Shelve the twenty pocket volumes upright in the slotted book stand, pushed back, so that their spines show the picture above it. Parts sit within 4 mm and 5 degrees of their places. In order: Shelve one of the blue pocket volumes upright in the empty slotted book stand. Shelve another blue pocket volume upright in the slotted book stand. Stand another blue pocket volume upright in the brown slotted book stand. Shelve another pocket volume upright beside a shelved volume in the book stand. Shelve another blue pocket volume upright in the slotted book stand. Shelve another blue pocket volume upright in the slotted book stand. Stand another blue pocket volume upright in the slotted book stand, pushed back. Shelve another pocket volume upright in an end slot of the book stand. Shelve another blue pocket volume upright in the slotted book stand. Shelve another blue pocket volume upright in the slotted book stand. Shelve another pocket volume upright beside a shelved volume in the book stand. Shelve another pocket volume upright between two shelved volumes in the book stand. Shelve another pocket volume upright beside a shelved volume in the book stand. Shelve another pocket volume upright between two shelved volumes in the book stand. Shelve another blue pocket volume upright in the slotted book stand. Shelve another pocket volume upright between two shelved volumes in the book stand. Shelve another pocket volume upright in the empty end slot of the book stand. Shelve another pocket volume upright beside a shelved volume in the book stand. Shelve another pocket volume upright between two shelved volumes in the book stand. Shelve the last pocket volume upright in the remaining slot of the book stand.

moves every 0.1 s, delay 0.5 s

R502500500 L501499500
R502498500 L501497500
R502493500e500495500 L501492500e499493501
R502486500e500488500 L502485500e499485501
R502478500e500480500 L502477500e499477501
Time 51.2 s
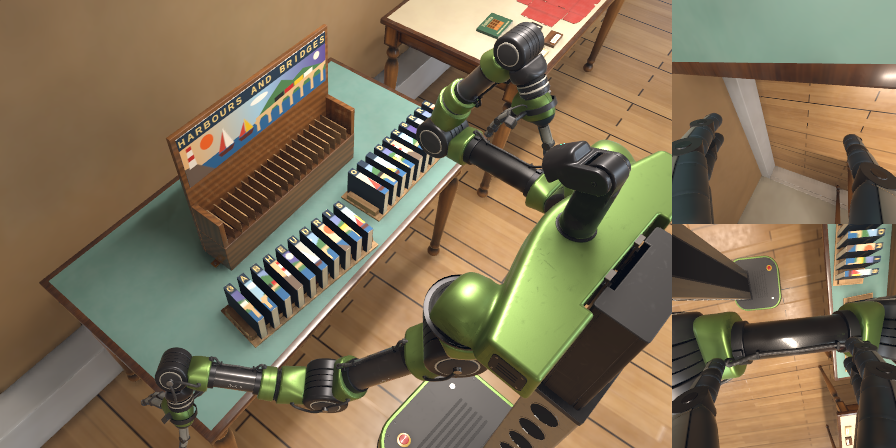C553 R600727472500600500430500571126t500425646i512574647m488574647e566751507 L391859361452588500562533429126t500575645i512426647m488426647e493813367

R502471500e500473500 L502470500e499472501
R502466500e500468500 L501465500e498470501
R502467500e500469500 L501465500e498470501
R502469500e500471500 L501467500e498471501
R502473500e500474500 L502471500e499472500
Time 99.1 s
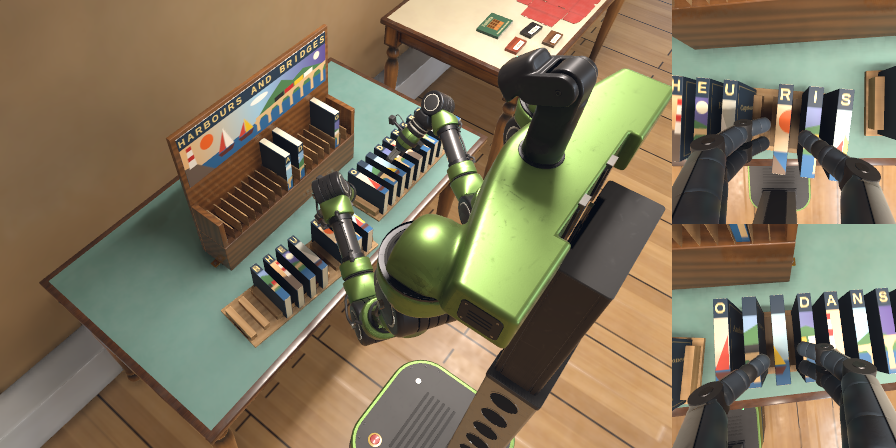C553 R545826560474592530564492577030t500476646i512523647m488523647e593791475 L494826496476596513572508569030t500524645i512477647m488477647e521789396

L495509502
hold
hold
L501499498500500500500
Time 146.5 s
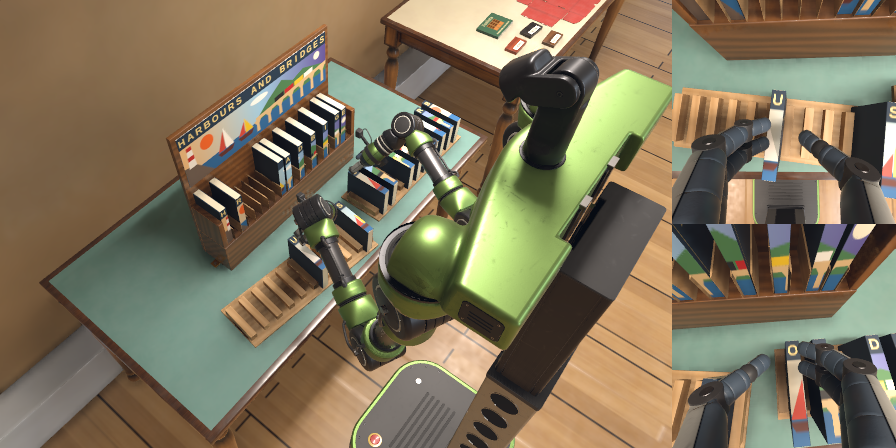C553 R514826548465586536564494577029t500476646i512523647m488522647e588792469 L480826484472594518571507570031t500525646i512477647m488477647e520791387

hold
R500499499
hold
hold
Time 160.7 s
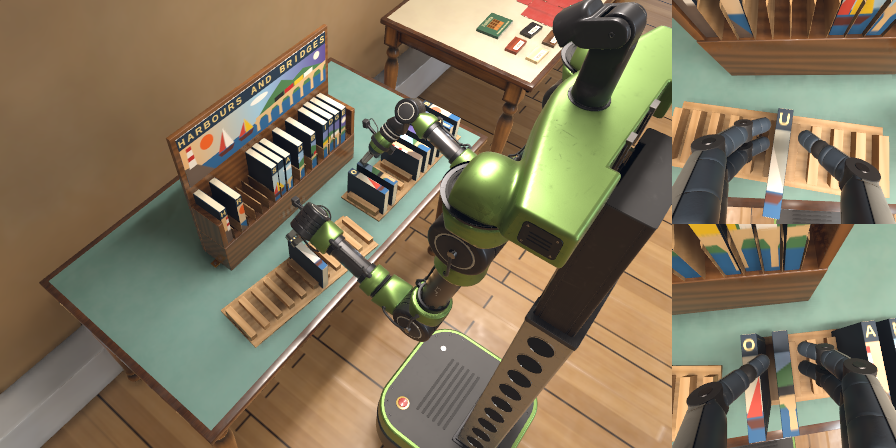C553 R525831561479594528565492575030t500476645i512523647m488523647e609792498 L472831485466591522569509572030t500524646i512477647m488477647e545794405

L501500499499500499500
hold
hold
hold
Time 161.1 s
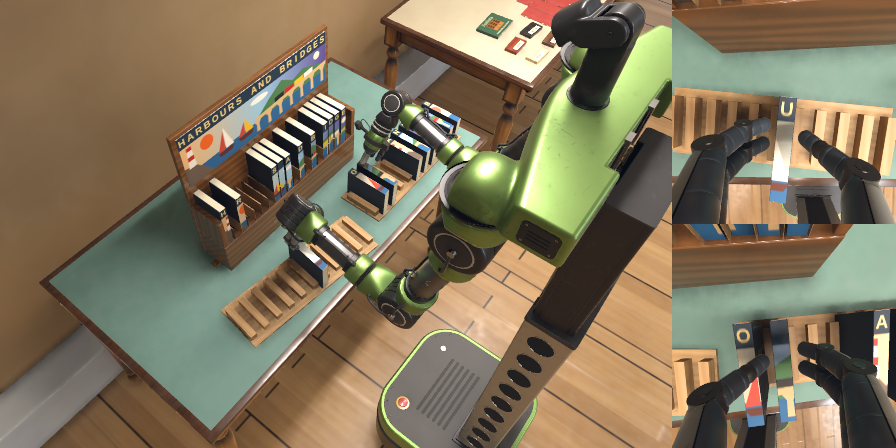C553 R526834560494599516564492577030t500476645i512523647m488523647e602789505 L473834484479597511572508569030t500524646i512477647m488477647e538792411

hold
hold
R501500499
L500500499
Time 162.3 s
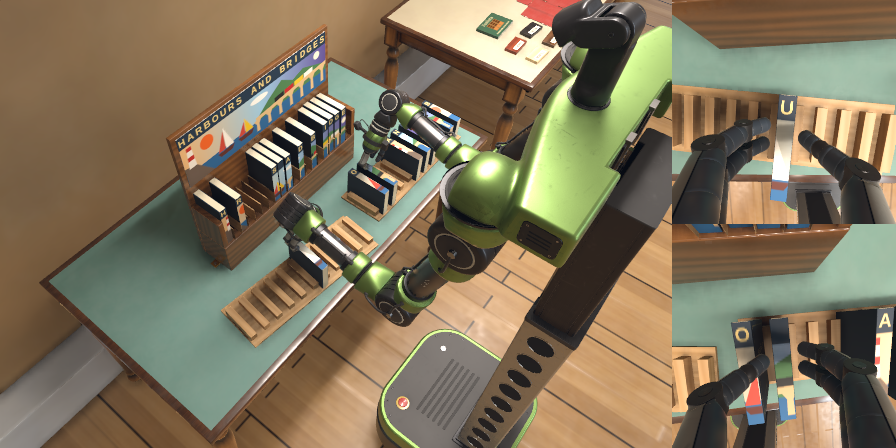C553 R526834560494599515563492577030t500476645i512523647m488523647e602788505 L472834484480597510572508569030t500524646i512477647m488477647e537791412

R496526502489501486500t500504500i500495500m500495500 L496525504487499487500t500496500i500505500m500504500
R499519501492501489500t500510500i500494500 L499519502490499491500t500495500m500505500
R501512499t500505500i500494500m500495500 L501511500t500495500i500506500m500505500
Ri500494500m500494500 L502505499498500498500t500495500i500506500m500505500
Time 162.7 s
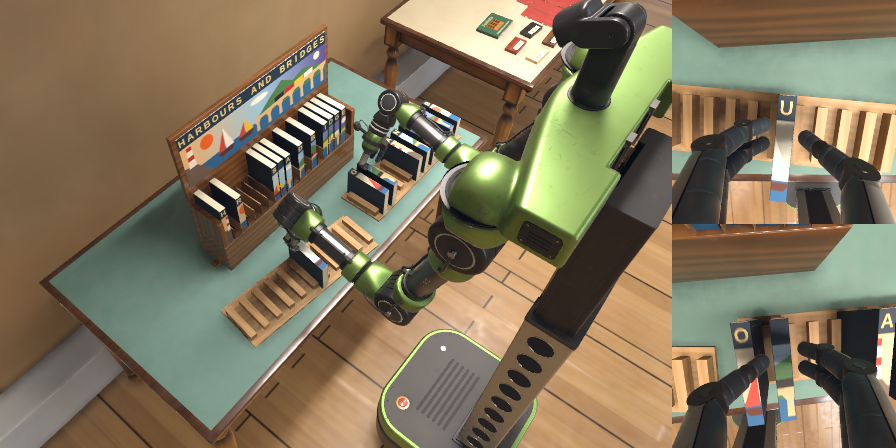C553 R525837561498599512563492577030t500476645i512523647m488523647e599787508 L472837484484599506572508569030t500524646i512477647m488477647e535790414

Rt500504498i500495498m500495498 Lt500496499i500503499m500503499
R502501498t500514495i500489496m500489496 L501500499t500488495i500510496m500509496
R501498499500500501500t500522490i500484493m500484493 L501498499501500500500t500480490i500516493m500515493
R501486499502500503500t500522490i500483493m500483493 L501493499503500503500t500479490i500517493m500517493
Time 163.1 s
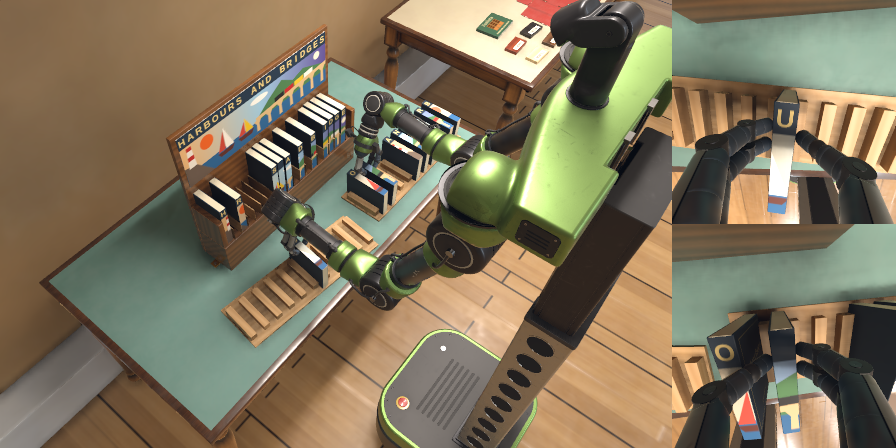C553 R524844561511599501563492577021t500481646i512519647m488520647e592782514 L471844485495600494572508569022t500520646i512481647m488481647e528787420

R502473499505500506500t500522490i500482493m500482493 L501487499506499506500t500479490i500518492m500518493
R502456498509500511500 L502480498510499511500i500519492
R503444497512500515500i500482493 L503476497513499514500
R504434497514500518500 L503472497515499517500i500518493
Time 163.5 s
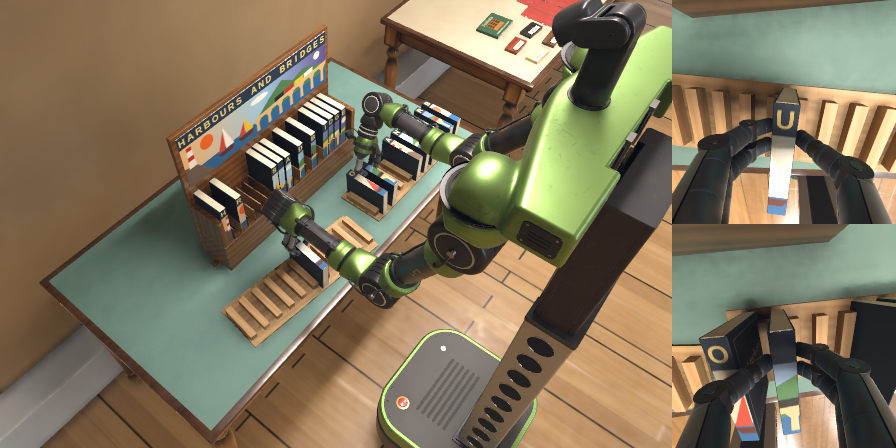C553 R524845561512599501563492577018t500482645i512518647m488518647e592782514 L472844485496600493572508569019t500518645i512482647m488482646e527787420

R504429497515500518500 L503469497516498518500
R503428497515500519500 L503469498516498518500
R502430497515500519500 L503470498516498518500
R500435494515500519500 L502471498517499518500
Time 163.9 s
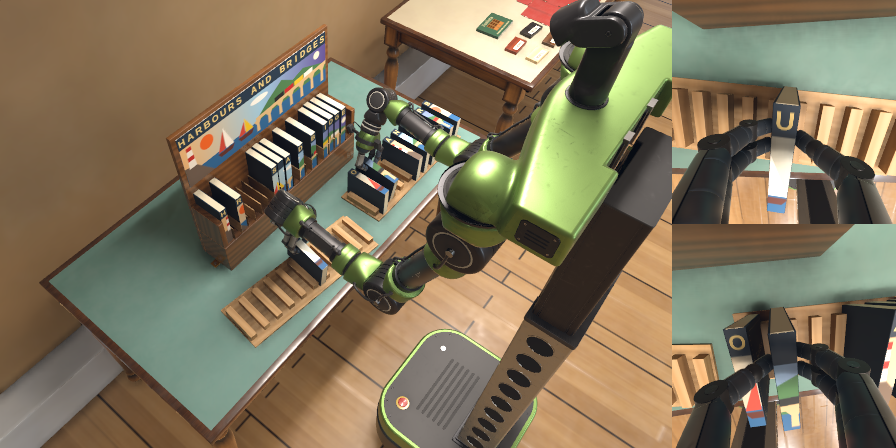C553 R524834561502600509564492576018t500483645i512518647m488518647e597786509 L471840485486599502571508570018t500518644i512483646m488482646e533790415

R497441489516500519500 L503473499517499518500
R491451481516500519500 L503475500517499518500
R486462473516500519500 L503478502517498519500
R481474468515500519500 L503480504517498519500
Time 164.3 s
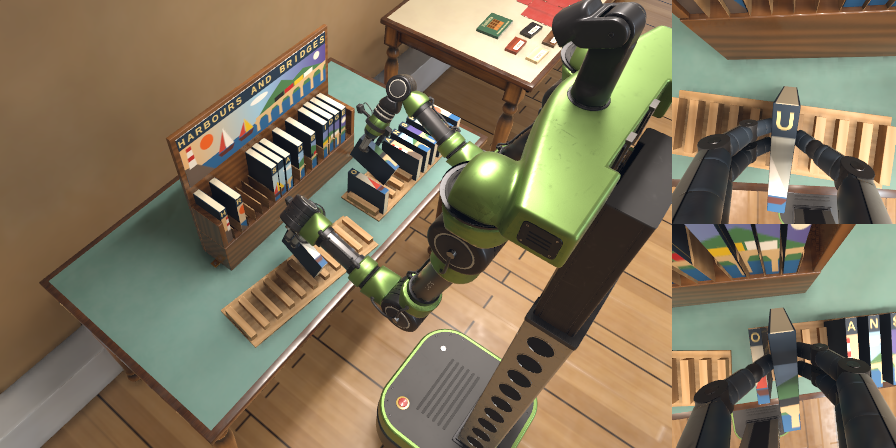C553 R525812561482595525566493575018t500483645i512518647m488518647e604789503 L472831485467593519568509573018t500518644i512483646m488482646e543793407

R478485464515500519500 L503482506517498519500
R477495463516500519500 L504484508517498519500
R477503462516500519500 L504486509517498518500
R477511461516500520500 L503487509517499518500
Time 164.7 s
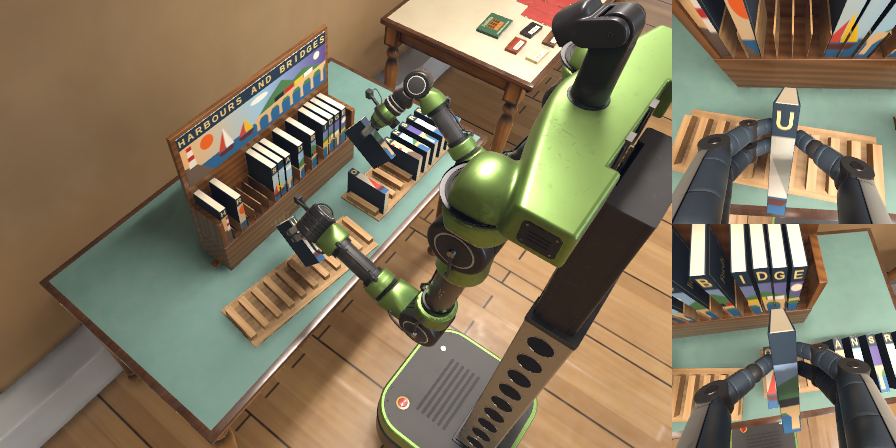C553 R522796557463583541567494574018t500483645i512518647m488518647e609792497 L472823486450580534565508575018t500518644i512483646m488483646e553795399

R478517462516500520500 L503489509517499519500
R479522464516500520500 L502491507517499519500
R482526469516500520500 L501493506517498519500
R486528476516499520500 L500493504517498519500
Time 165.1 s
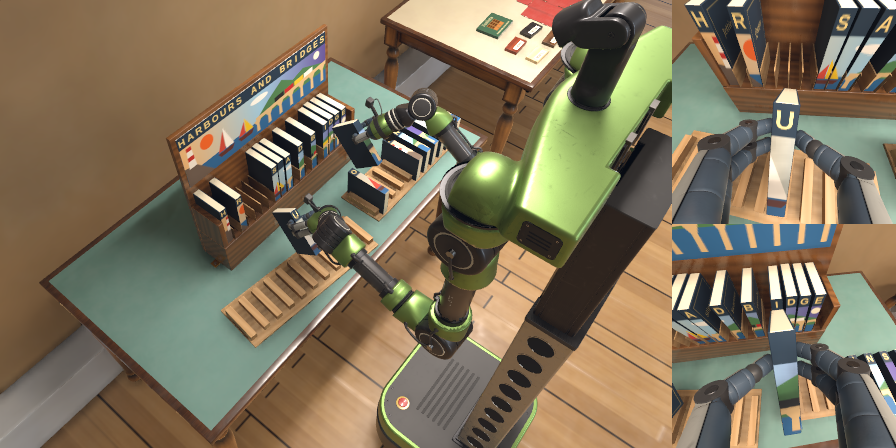C553 R514792546448566554568495573018t500483645i512518647m488518647e618795486 L472817489435560546562507578018t500518644i512483646m488482646e561795392

R490529486516499520500 L498495504516498518500
R492526496514500518500 L494497504515498517500
R492523503513501516500 L491498506513498515500
R491520508511501514500 L489498508512498513500
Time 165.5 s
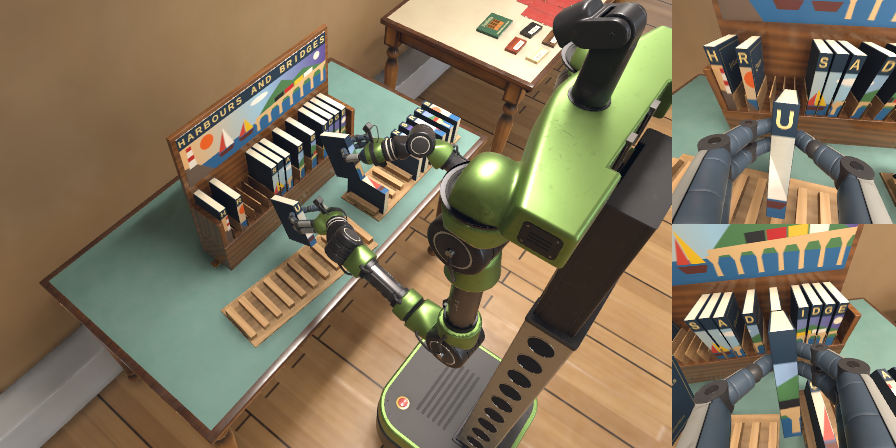C553 R506798535436544563569497572018t500483645i512518647m488518647e630795479 L472814492425537555560504580018t500517644i512482647m488482646e566795387

R491518509510501512500 L489498509511499512500
R492515510509501510500 L490498507509499511500t500480491i500519492
R496510508507501507500 L493498504506499508500
hold
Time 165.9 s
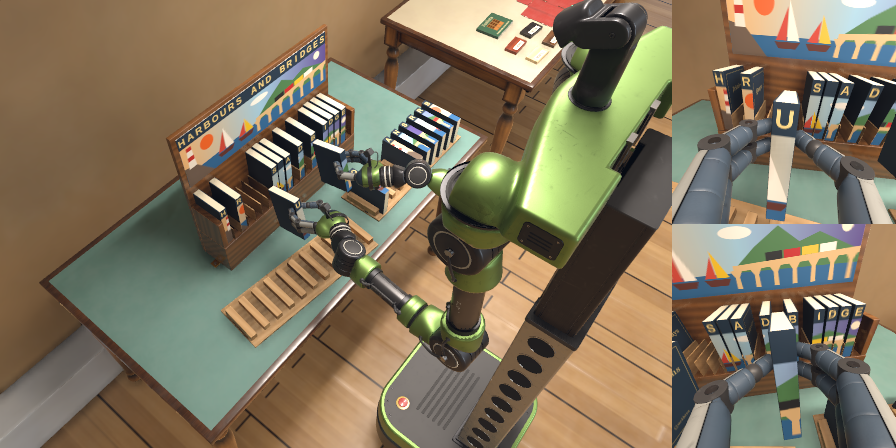C553 R502806532429520568569500572018t500483645i512518647m488518646e635795478 L471812494419513558558501581018t500517644i512482647m488482646e566795386

R501500502502501502500
hold
L501498500501500501500
L501498500
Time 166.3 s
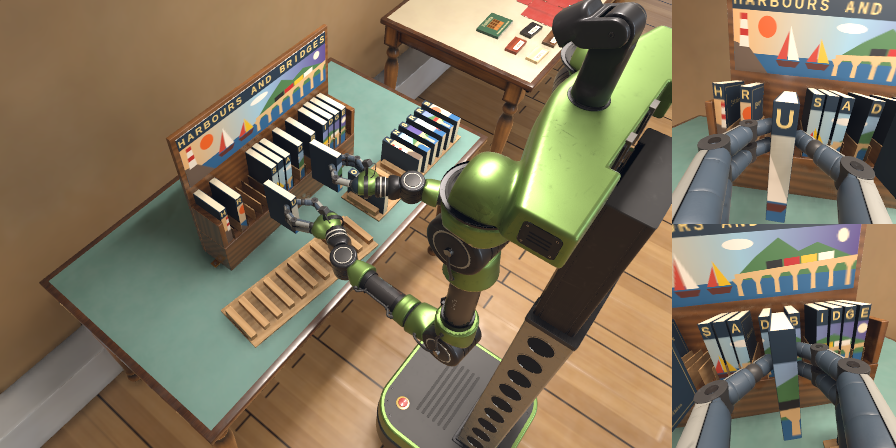C553 R499811535428505569569501572018t500483645i512518647m488518646e631795479 L467812496418498557557500582018t500517644i512482647m488483646e563795390

hold
hold
R500498499501500501500 L500498499
R497497500 L498497500501500501500
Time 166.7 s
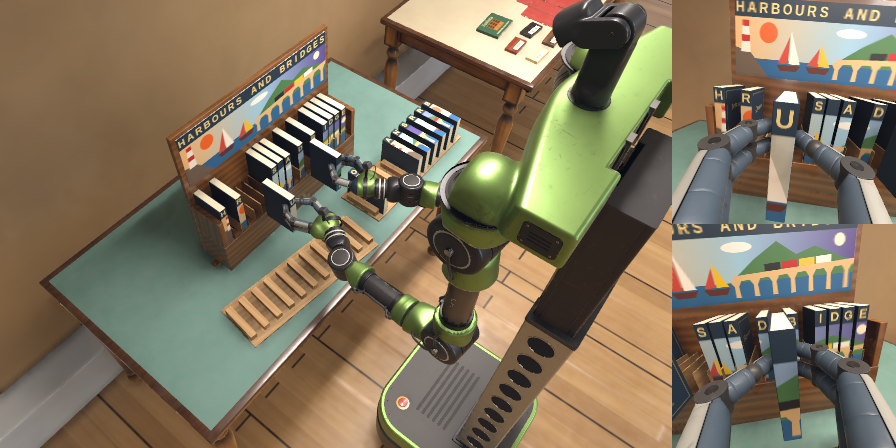C553 R499811536429503570570500571018t500483645i512518647m488518646e631795479 L467812496418496557557500582018t500517644i512482647m488483646e562795390

R491497505501499501500 L492497505
R486497510 L487497510
R488498510 L488498510
R493498506501500500500
R498498502
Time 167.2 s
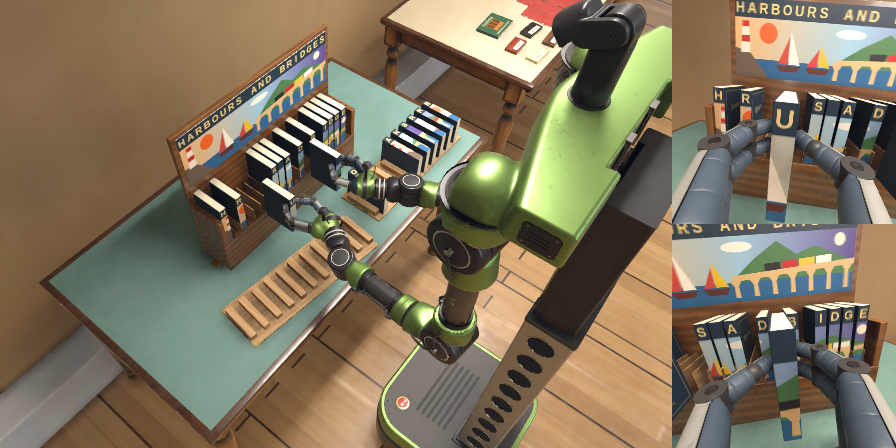C553 R498811536429503570570500571018t500483645i512518647m488518646e630795479 L467811497418496557557499582018t500517644i512482647m488483646e562795390

hold
hold
R501498499
R499499501 L498499501
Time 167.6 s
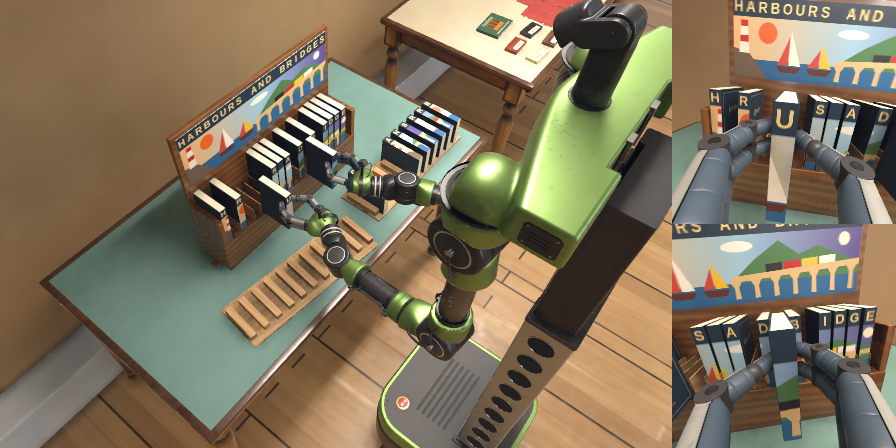C553 R494811538428502570570500572018t500483645i512518647m488518646e626795481 L463811499418495557557499582018t500517644i512482647m488483646e559795394

R489500508 L489500508
R478500517 L478501517
R468502526i500481492m500481493 L466501527500500501500
R463504530t500516494i500485495m500486495 L458503534
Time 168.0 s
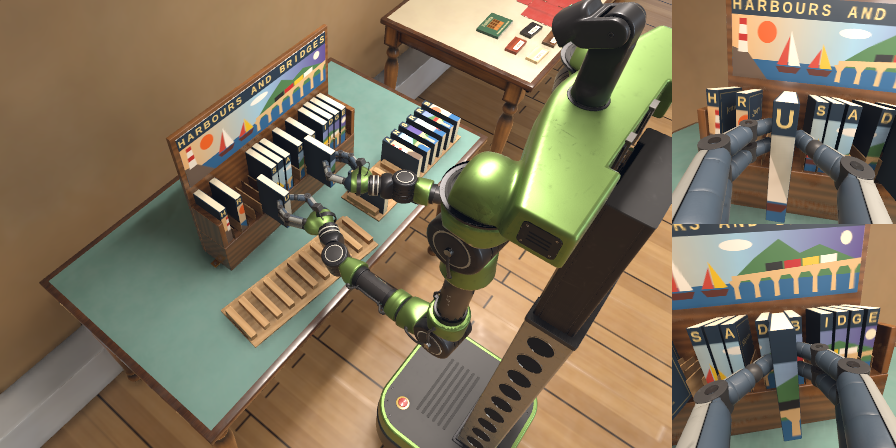C553 R494811539428502570570500572018t500483645i512518647m488518646e626795481 L463811500418495557557499582018t500517644i512482647m488483646e559795394

R468504526t500506498i500495498m500495498 L457503535i500520491
R477503518t500499500i500501500m500501500 L462503531t500485494i500515494m500514495
Rt500498500i500502500m500502500 L472502522t500495498i500505498m500505498
R499500502t500497500i500503500m500503500 L483500513t500501500i500499500m500499500
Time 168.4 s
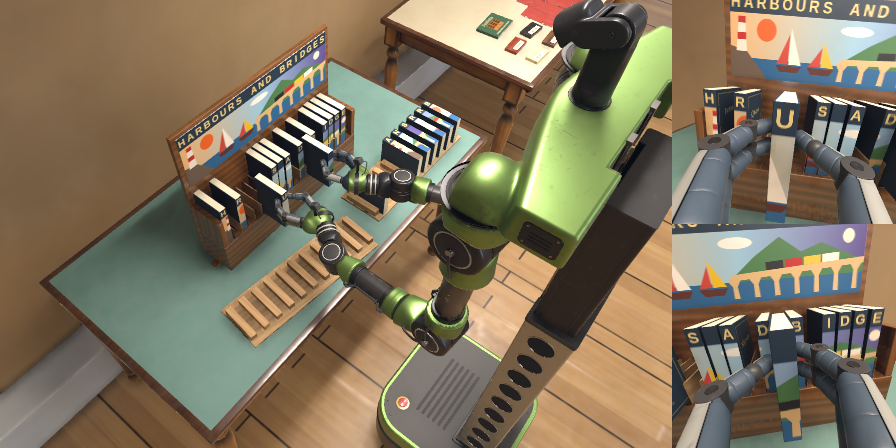C553 R490811542428502570570500572018t500483645i512518647m488518646e619795484 L459811503418495557557499582018t500517644i512482647m488483646e553795399

R512503493500501500500t500496500i500503500m500503500 Lt500502500i500498500m500498500
R522508488500503500500 L499499501t500502500i500497500m500497500
R526516492500504500500i500502500m500502500 L506500495t500502500i500497500m500497500
R524521502500505500500t500499500 L513500490499500499500m500498500
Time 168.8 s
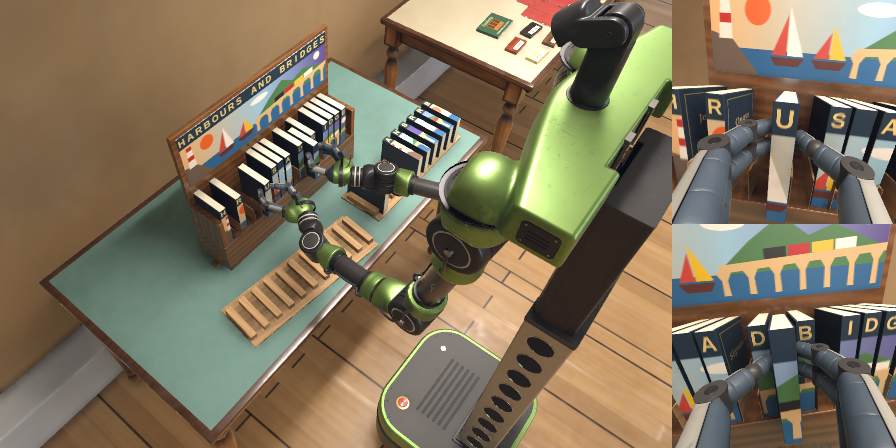C553 R480813550428502570570500572021t500481645i512519647m488519647e610793488 L445813514418495557557500582019t500518644i512482647m488483646e541792411

R514520510t500499500 L518500486498500498500
R504517515 L521500484497500496500
R491511519 L525500483495500493500i500499500
R482507522500501500500 L530501483492500491500t500501500m500499500
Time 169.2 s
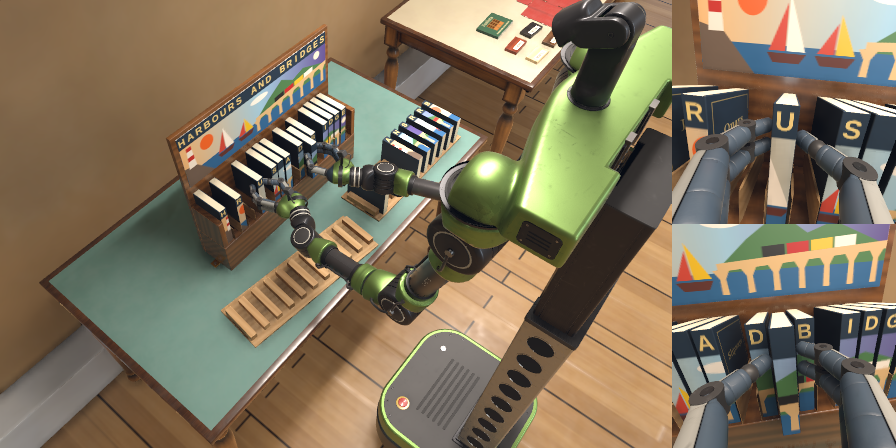C553 R484815548429502571571500571028t500477645i512522647m488522647e613794486 L443813516418494557557500582024t500521645i512480647m488480646e539792412

R483504520t500504500 L535502486491501489500
R491502513t500502500i500498499m500499500 L538502489490500488500t500502501
R505502501498501498500t500505498i500495498m500497499 L542502493490500488500
R519501490497500496500t500509497i500493498m500494498 L545502497490500488500
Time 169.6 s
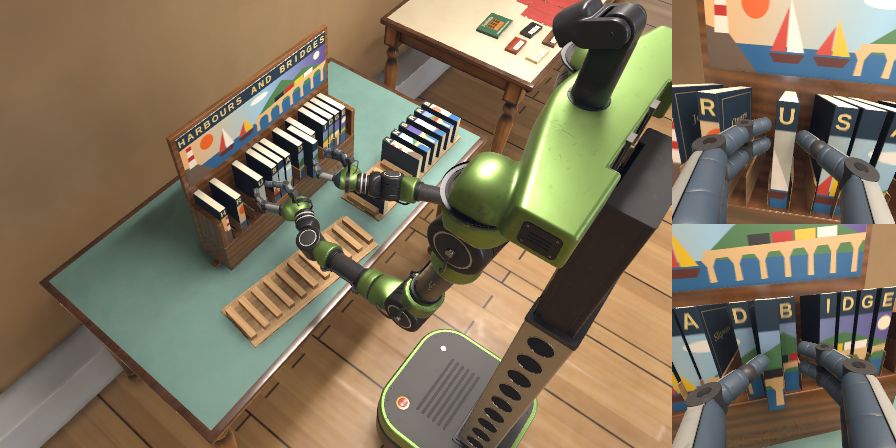C553 R487820550432501573573500568033t500473645i512523647m488523647e613794487 L448813512418498557557500582027t500522645i512478647m488479646e545794406

R535500483495500494500t500512497i500493498m500494498 L548502503490500488500
R548498480494499493500t500508498i500496499m500495499 L550502508490500488500
R560498486493498493500t500497502i500506502m500504502 L552502513490500488500
R568499494493498492500t500495502i500507502 L554503518490500488500
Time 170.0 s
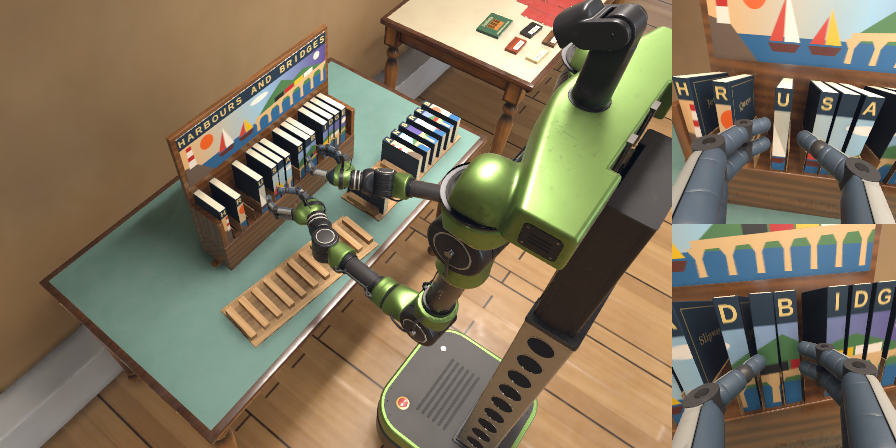C553 R483821555432501573573500568035t500471646i512522647m488523647e608793490 L458815507419514557557502582029t500523645i512477647m488478646e554795399

R572500502492498492500 L555504524490500488500
R573500507492499491500 L556505529490500488500
R571500510492499491500 L557505532490500488500
R569500512492499491500 L556505534490500488500
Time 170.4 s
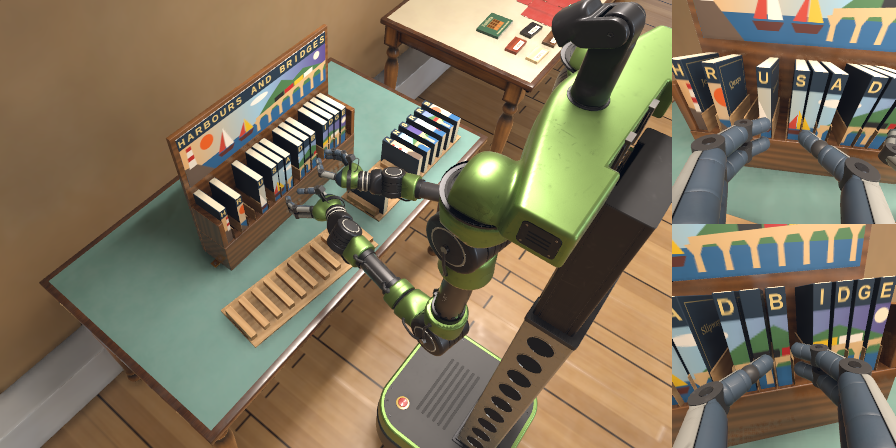C553 R493822550431509572572500569018t500481643i512516645m488517645e622795483 L474816509422530555558503581030t500524646i512477647m488478646e558795394

R567500515492498492500 L555505535490500487500
R565501517492498492500 L554505536490500487500
R562501519493498492500 L553505537490500487500
R559500521493499491500 L551504537490500488500
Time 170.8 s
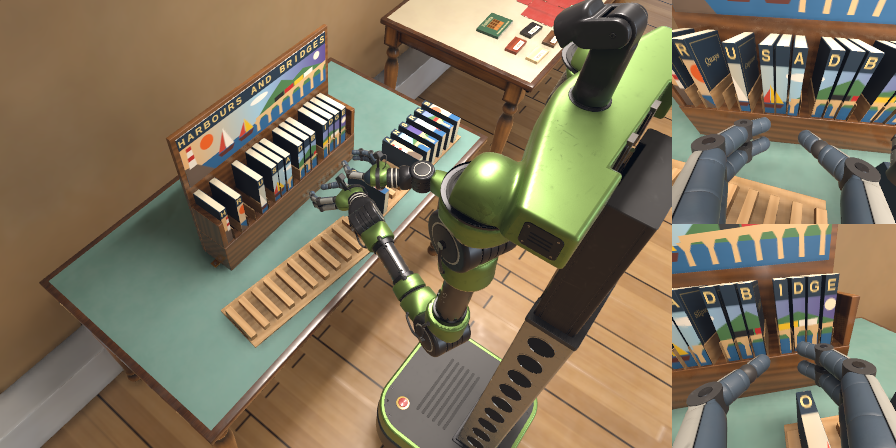C553 R515822551431521569571499571029t500476645i512522647m488522647e637795473 L491818516427546551559505581030t500524646i512477647m488478646e557795396

R556500523492499491500 L547504535490500488500
R554500525492499491500 L544504533490501488500
R552500527492498491500 L539504529490501487500
R550500529492498491500 L535504526490501487500
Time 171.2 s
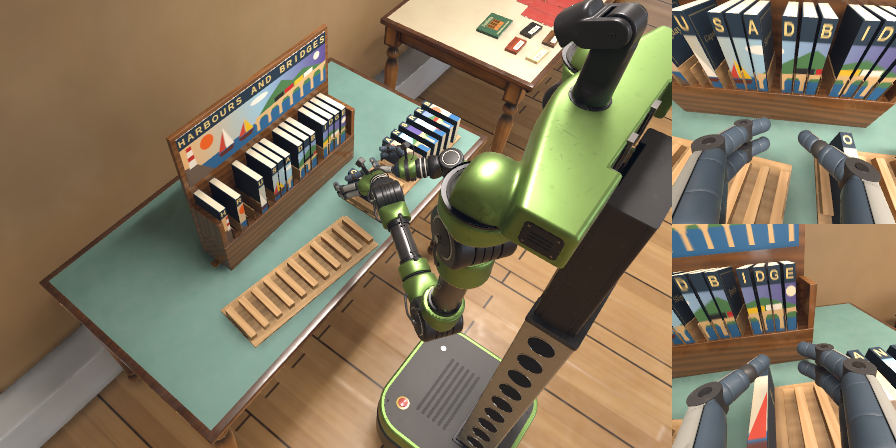C553 R537823555432534565569499573029t500476645i512522647m488522647e639793464 L508820527434560545560506580030t500524646i512477647m488478646e555795407

R548499531492498492500 L529504522490500487500
R545499532492498492500 L525503518490500488500
R541499531493498491500 L519503514490501488500
R535499528493498491500 L515502511491501488500
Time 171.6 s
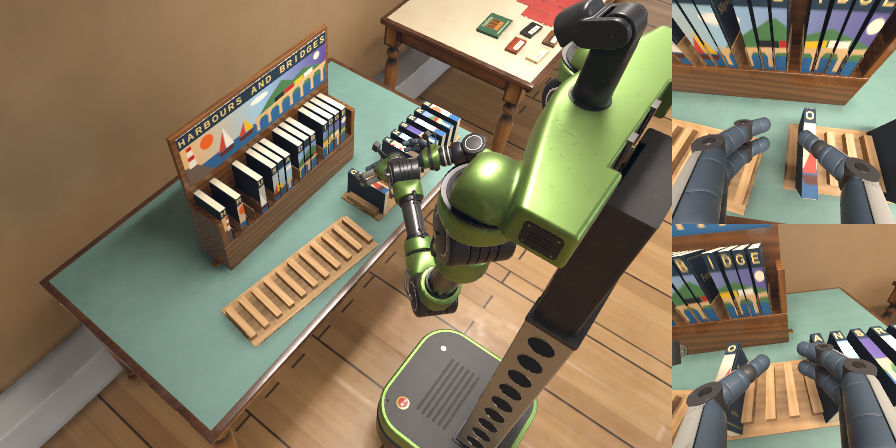C553 R554823562435546560567499574029t500476645i512522647m488522647e634793462 L523822539442573537560507579030t500524646i512477647m488478646e555792420

R526499520493498491500 L510502507491501487500
R517499512492498491500 L506502503491500488500
R510499505493499492500 L503501501492500489500
R505498502495499494500 L501500500493500492500
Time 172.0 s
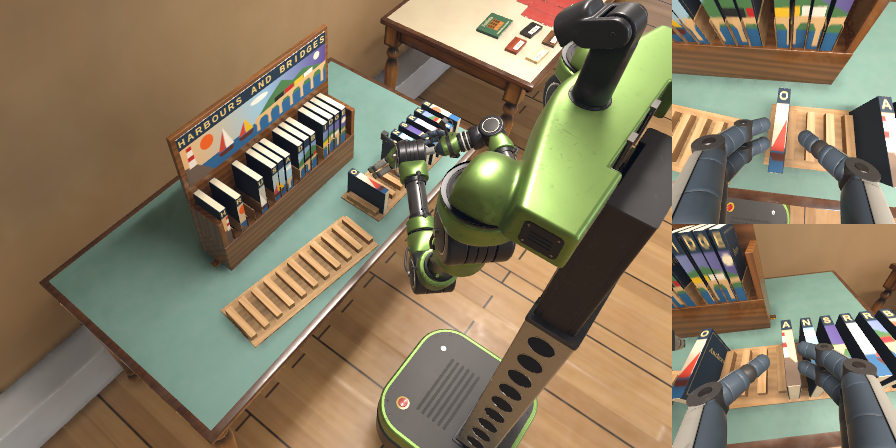C553 R570824572438556554566500575029t500476645i512522647m488522647e628795471 L533824546453583529561508578030t500524646i512477647m488478646e555788432

R502498500
L501499499498500497500
R500499498499500499500
hold
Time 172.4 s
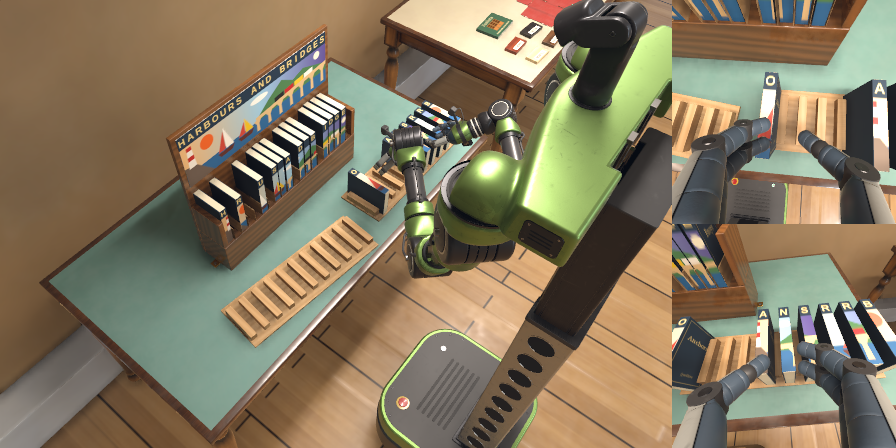C553 R578825578442566548564500577029t500476645i512522647m488522647e627795480 L537825548464591520563508577030t500524646i512477647m488478646e553784439

hold
R500499499
hold
hold
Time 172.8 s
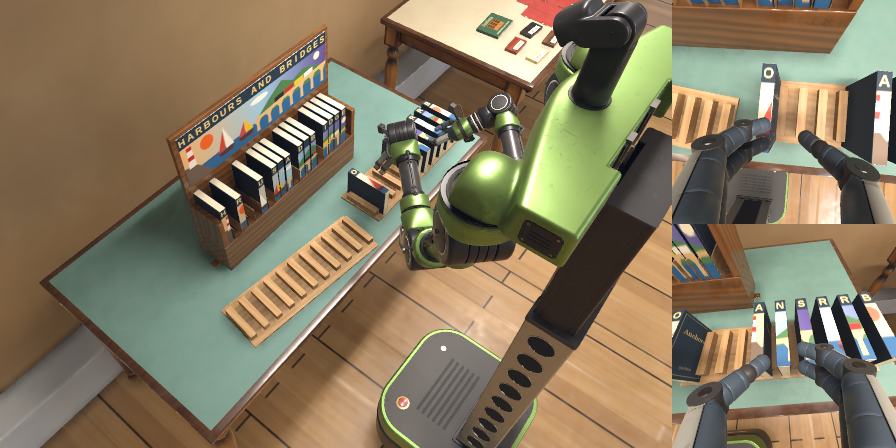C553 R579824579445570545563500577029t500476645i512522647m488522647e627795481 L537826548470594515564508577030t500524646i512477647m488478646e552783441

L500499498
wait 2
L499500498 B500499500
B503493500
B508481500
L501500501 B513468501
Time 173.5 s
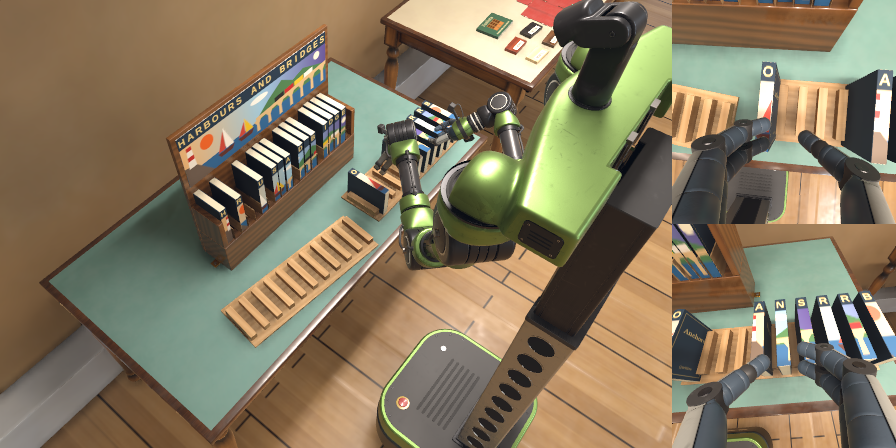C553 R579824579445571545564500577029t500476645i512522647m488522647e627795482 L537826548470594515563508577030t500524646i512477647m488478646e552783441

B517457501
L503501505 B520450501
B521448501
B520450501
B517456501
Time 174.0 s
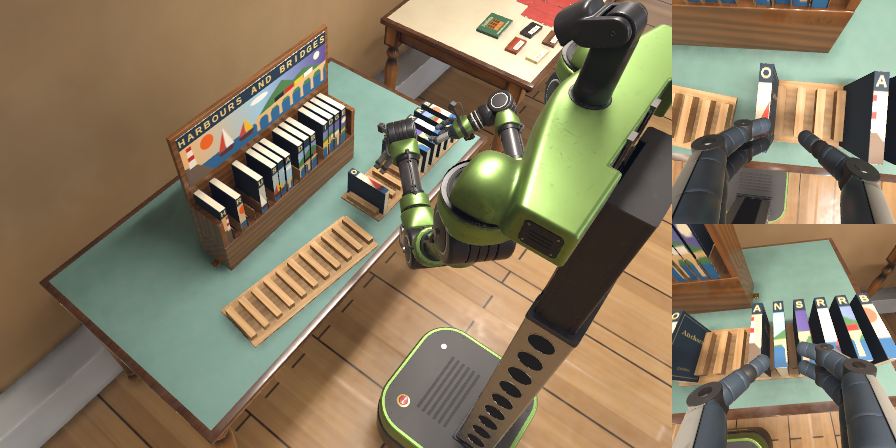C553 R580824583446571545564499577029t500476645i512522647m488522647e629795489 L538825552471594516564507577030t500524646i512477647m488478646e554783448

B513466501
B509478501
hold
hold
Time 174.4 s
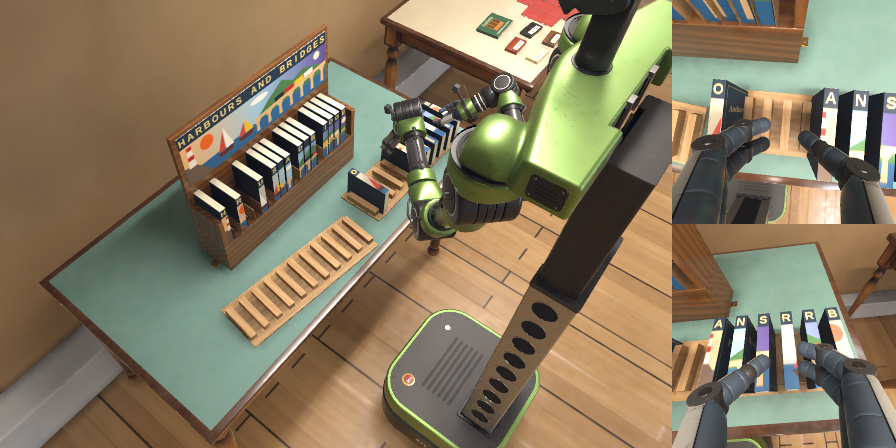C553 R587825607445571544563500577029t500476645i512522647m488522647e636795512 L545826576470594515563508577030t500524646i512477647m488478646e561783471

hold
hold
hold
hold
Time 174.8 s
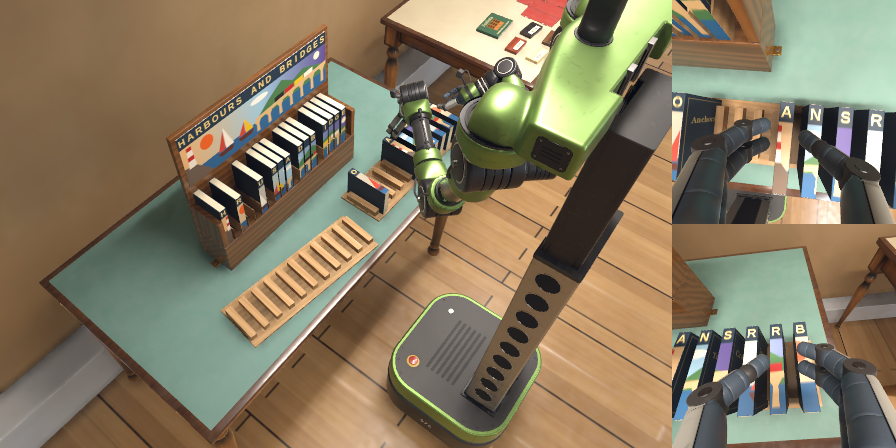C553 R591825620445571544563500578029t500476645i512522647m488522647e639795522 L549826589470594515563508577030t500524646i512477647m488478646e565784481

hold
hold
hold
hold
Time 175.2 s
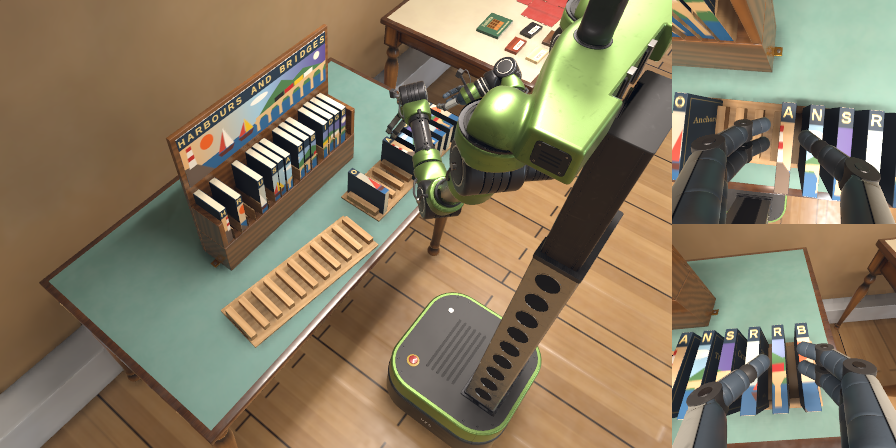C553 R590824618445571545563500578029t500476645i512522647m488522647e639795522 L548825587470594515563507577030t500524646i512477647m488478646e565783481

hold
hold
hold
L500507499498500497500
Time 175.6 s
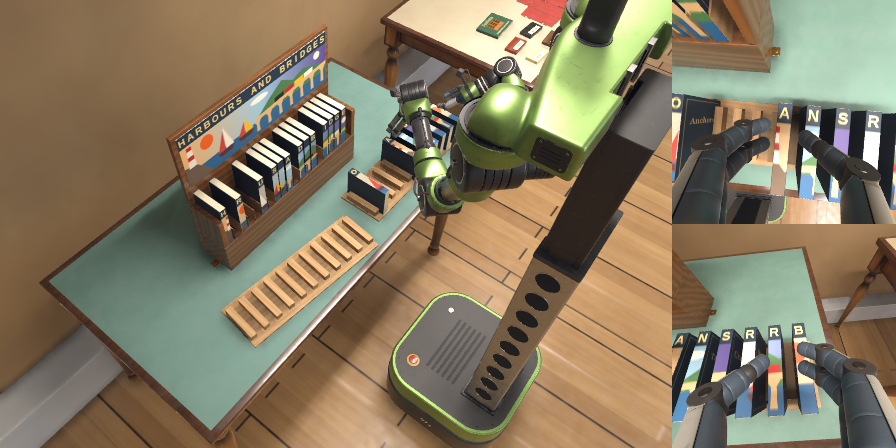C553 R590825619445571544563500578029t500476645i512522647m488522647e639795522 L549826588470594515563508577030t500524646i512477647m488478646e565783481

L500515498496500495500
L500522498494500493500
L500523498494499492500
L500517499495499494500
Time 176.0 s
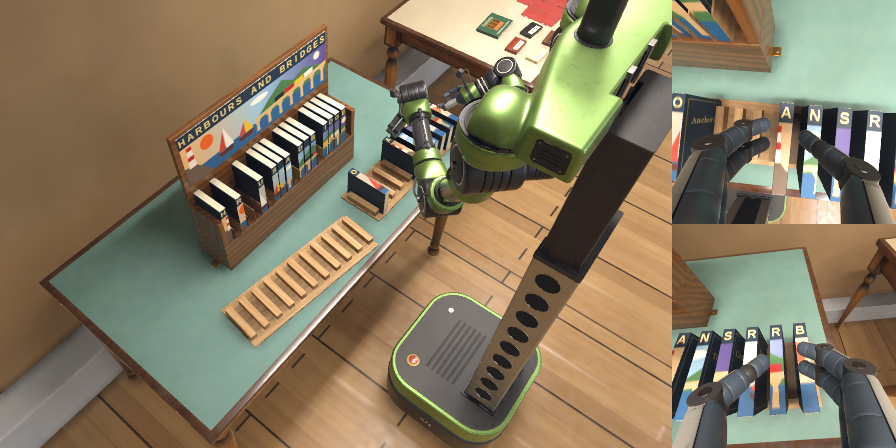C553 R590824619445571544563500578029t500476645i512522647m488522647e639795522 L548826588470594515563508577030t500524646i512477647m488478646e565783481

hold
hold
hold
L500500498
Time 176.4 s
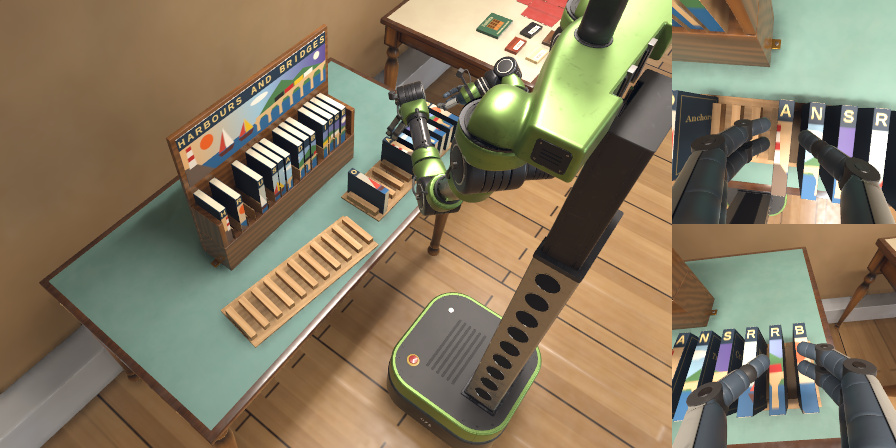C553 R590824619445571544563500578029t500476645i512522647m488522647e639795522 L549831588475596511563508577030t500524646i512477647m488478646e563782483

hold
hold
hold
L498509500496500495500
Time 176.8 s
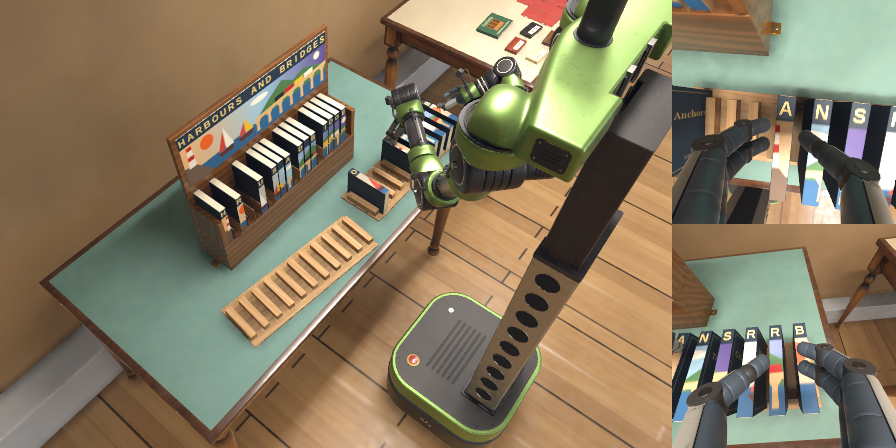C553 R590824619445571544563500578029t500476645i512522647m488522647e639795522 L549834588479598507563508577030t500524646i512477647m488478646e563781485

L496519501492500490500
L495525501489500486500
L496525501489499485500t500495500i500505500m500503501
L498518500492499489500i500506500m500509501
L499511499t500495500i500506500m500504501
L500506498i500506500m500506500
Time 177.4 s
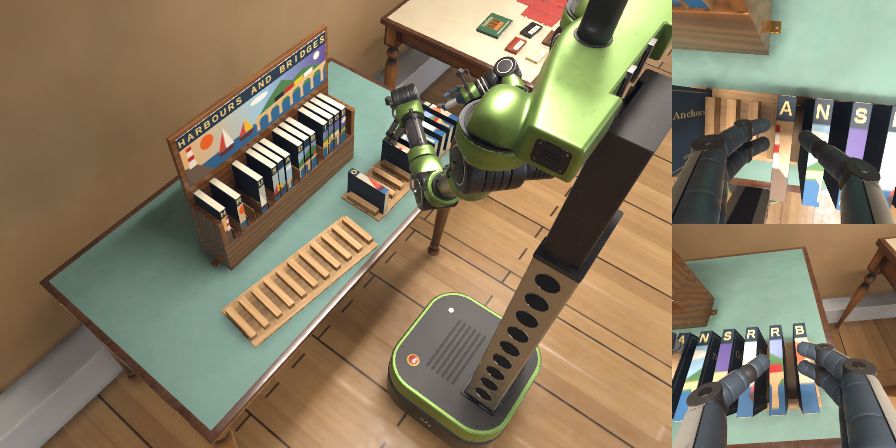C553 R590824619445571544563500578029t500476645i512522647m488522647e639795522 L548836588481598505563508577030t500524646i512477647m488478646e561779487

Lt500492497i500507498m500507497
L501501498t500484493i500513495m500513495
L501496498t500479490i500516493m500516493
L501477498501500502500t500480491
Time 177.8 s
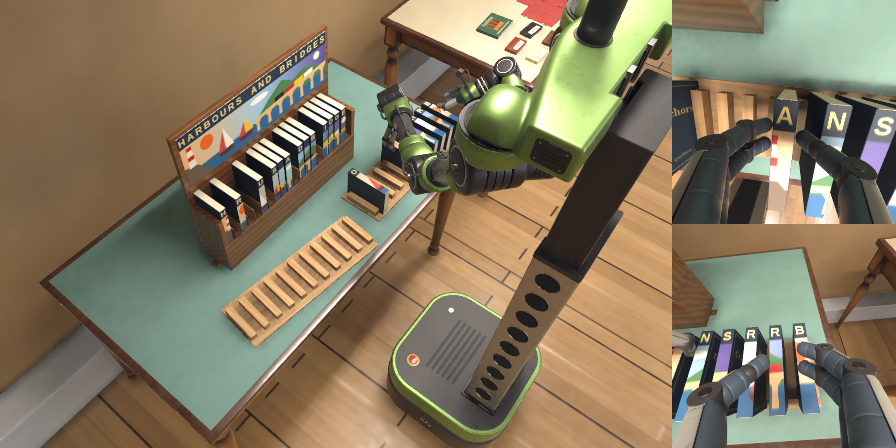C553 R590825619445571544563500578029t500476645i512522647m488522647e639795522 L547843589495600494564508577022t500520646i512481647m488481647e557773495

L501454498504500504500t500479491i500517493m500517493
L500434497507500508500i500518493m500518493
L498425492508500511500t500478490m500519492
L491425482509500513500
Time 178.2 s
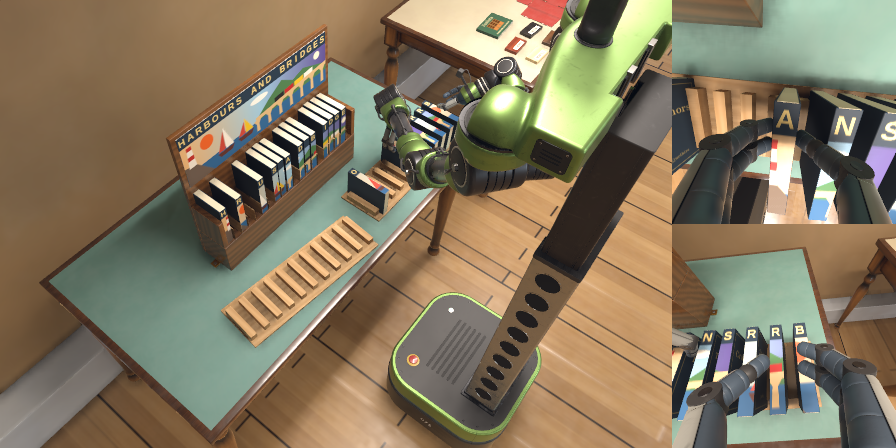C553 R590824619445571544563500578029t500476645i512522647m488522647e639795522 L547844588496600493564507577019t500518645i512483647m488483647e557772495

L482432472510500513500
L470447458510499513500
L461461448511499513500
L456472441510499514500
